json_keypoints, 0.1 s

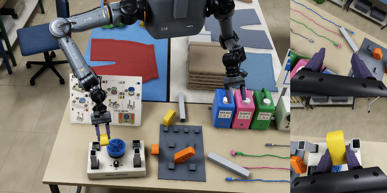R 454 -449 1091, 60 1 -80, 1 -100 -1, 37. L 391 251 1156, 62 6 -79, 8 -100 0, 70. Base. Camera 1525 -464 2383, -71 14 -69, 20 98 0
{"right": {"points": [382.7, -450.2, 1187.9, 454.0, -420.9, 1091.6, 454.3, -477.6, 1091.3]}, "left": {"points": [317.3, 244.1, 1250.4, 394.9, 205.7, 1155.9, 387.4, 295.7, 1156.3]}, "base": [0.0, 0.0, 0.000]}

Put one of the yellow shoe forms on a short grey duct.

{"right": {"points": [397.0, -456.0, 1190.6, 469.5, -454.1, 1094.4, 467.1, -475.0, 1094.5]}, "left": {"points": [317.4, 244.2, 1250.4, 395.0, 205.8, 1155.9, 387.4, 295.8, 1156.3]}}
